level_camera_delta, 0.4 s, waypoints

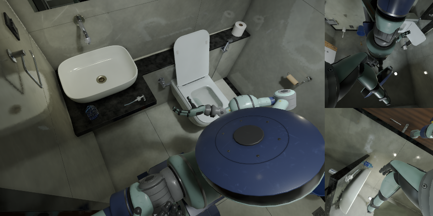R 165 922 539, -68 13 72, -72 1 -69, 96, tips 15 -12 123, 21 106 124, 4 106 125, -13 107 122. L 11 473 -1, 38 -41 83, -63 -77 -9, 96, tips 15 12 123, 21 -106 124, 4 -106 125, -13 -107 122. Camera 1094, 5 87 48, 100 -6 0

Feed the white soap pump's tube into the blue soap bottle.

R499501503500500500500 L497500505500500500500
